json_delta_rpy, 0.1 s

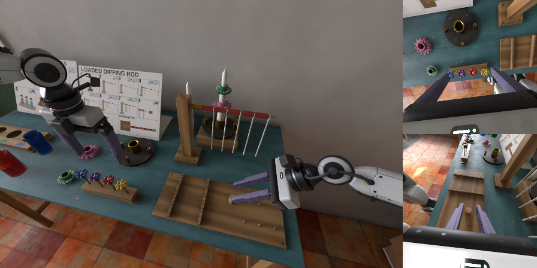R 424 -37 67, 0 71 -71, 100 -1 0, 38. L 395 383 170, 0 0 -100, 0 -100 0, 128. Base. Camera 151 18 553, 71 16 -68, 22 -98 0

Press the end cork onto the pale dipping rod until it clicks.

{"right": {"position": {"x": -0.2, "y": 0.6, "z": -1.5}}}
